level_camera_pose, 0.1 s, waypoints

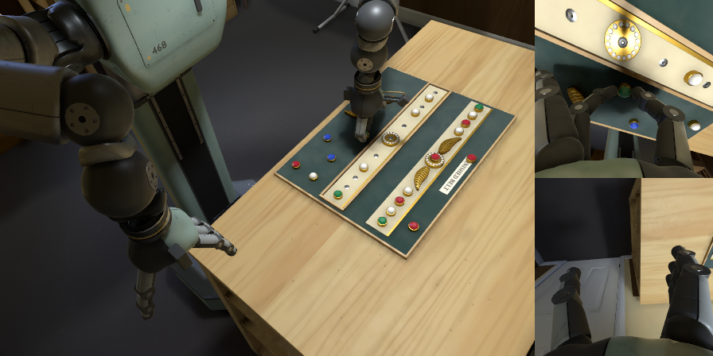R -209 559 270, 0 100 0, 69 0 72, 126, tips 0 -75 145, 23 74 147, 0 74 147, -23 74 147. L 135 782 739, 0 100 0, -39 0 -92, 20, tips 0 21 145, 23 -97 134, 0 -17 146, -23 -100 131. Base. Camera 822, -12 78 61, 99 15 0
R448640318500600500569500572126t500500500i500500500m500500500r500500500 L534696435500600500461500408020t500500500i500500500m500500500r500500500 B500500500

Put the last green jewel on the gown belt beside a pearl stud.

L535693435500600500462500408018t500499500i500498498m500501499r500502502
